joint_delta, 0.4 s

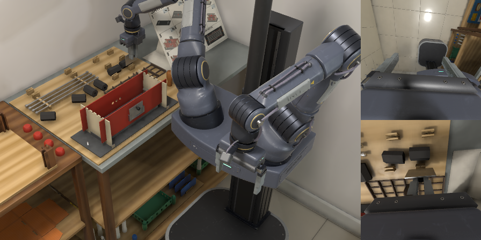R joints -20 -43 -100 94 -50 59 18, -75 -626 87, 0 -3 -100, -100 0 0, 13. L joints -11 6 -1 103 -20 76 17, 385 221 276, 0 0 -100, 0 -100 0, 110. Torso joints 528. Base. Camera 1134 625 1178, -59 -48 -64, -64 77 2

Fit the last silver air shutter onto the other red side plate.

R561523631532513574322487 L500500500501500499500500
